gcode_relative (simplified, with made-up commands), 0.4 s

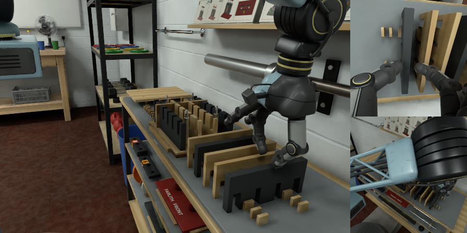R 595 -456 138, 2 14 -99, 10 99 14, 23, tips 0 -24 176, 30 124 157, 0 23 178, -30 123 159. Camera 180 -799 389, 44 83 -33, 89 -46 1

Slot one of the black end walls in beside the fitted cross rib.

G91 G1 X1.4 Y0.3 Z-26.8 A0.0 B0.0 C0.1 S23.3
